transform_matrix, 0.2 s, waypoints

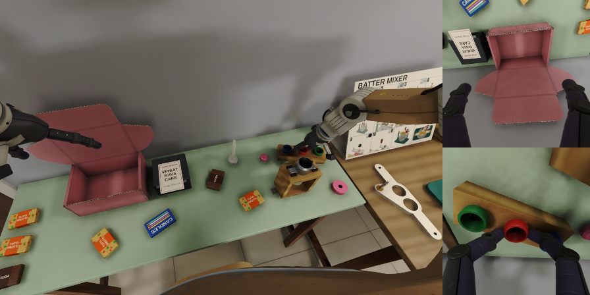R 469 -451 54, 29 0 -96, 0 100 0, 31, tips 0 -24 145, 0 23 146. L 437 249 332, 34 -2 -94, 7 100 0, 126, tips 0 75 146, 0 -74 147. Base. Camera 89 -20 692, 59 -16 -80, -26 -97 0
right matrix: -0.957 -0.002 0.291 0.469 -0.001 1.000 0.002 -0.451 -0.291 0.002 -0.957 0.054; gripper: 0.031; thumb: 0.000 -0.024 0.145; index: 0.000 0.023 0.146
left matrix: -0.938 0.071 0.339 0.437 0.067 0.997 -0.024 0.249 -0.339 0.000 -0.941 0.332; gripper: 0.126; thumb: 0.000 0.075 0.146; index: 0.000 -0.074 0.147
base: 0.000 0.000 0.000

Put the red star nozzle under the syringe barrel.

right matrix: -0.957 -0.002 0.292 0.469 -0.001 1.000 0.003 -0.450 -0.292 0.002 -0.957 0.071; gripper: 0.016; thumb: 0.000 -0.008 0.140; index: 0.000 0.001 0.138
left matrix: -0.938 0.079 0.336 0.437 0.074 0.997 -0.028 0.249 -0.337 -0.001 -0.941 0.333
